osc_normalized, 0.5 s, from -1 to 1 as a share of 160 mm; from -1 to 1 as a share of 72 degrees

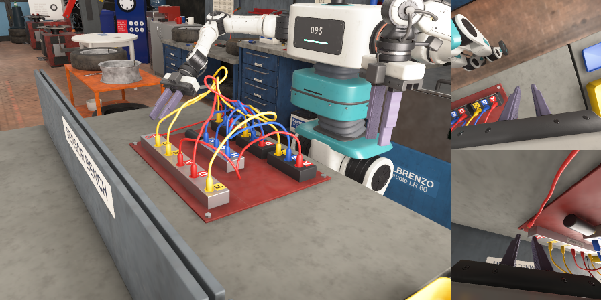R 581 -243 956, 74 32 -59, -39 92 0, 30. L 331 389 1049, 0 0 -100, 24 97 0, 30. Base. Camera 1006 834 1342, -49 -77 -41, -84 54 1

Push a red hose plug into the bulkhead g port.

[0.014, 0.005, -0.049, 0.005, -0.005, -0.027, 0.53, 0.000, 0.000, 0.000, 0.000, 0.000, 0.000, 0.54, 0.000, 0.000, 0.000]
